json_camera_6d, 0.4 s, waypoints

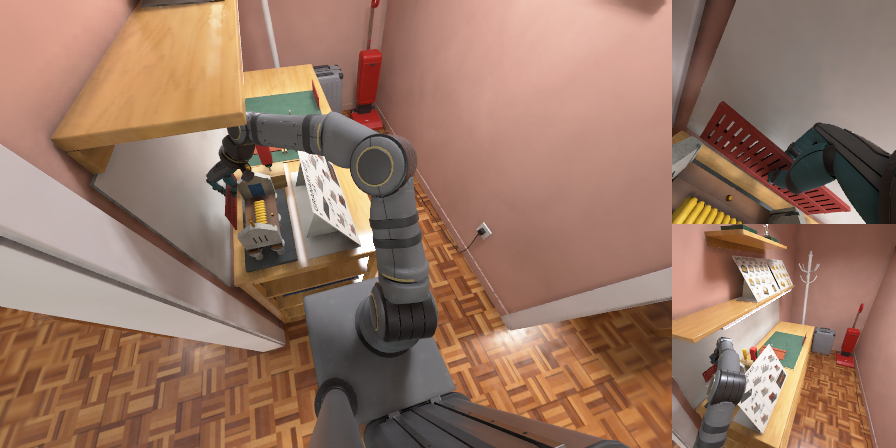R -295 -83 622, -1 54 84, -100 8 -6, 1, tips 13 30 105, 17 42 105, 4 45 105. Base. Head -15 58. Camera 716, 0 -53 -85
{"arm": {"position": [-0.295, -0.083, 0.622], "rotation": [0.094, 0.836, -0.541, -0.996, 0.076, -0.056], "gripper": 0.001, "thumb": [0.013, 0.030, 0.105], "index": [0.017, 0.042, 0.105], "middle": [0.004, 0.045, 0.105]}, "base": [0.000, 0.000, 0.000], "head": [-0.261, 1.011]}

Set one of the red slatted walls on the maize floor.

{"arm": {"position": [-0.295, -0.078, 0.629], "rotation": [0.092, 0.837, -0.539, -0.996, 0.076, -0.052], "gripper": 0.000, "thumb": [0.017, 0.047, 0.099], "index": [0.017, 0.034, 0.102], "middle": [0.004, 0.042, 0.104]}, "base": [0.000, 0.000, 0.000], "head": [-0.261, 1.011]}
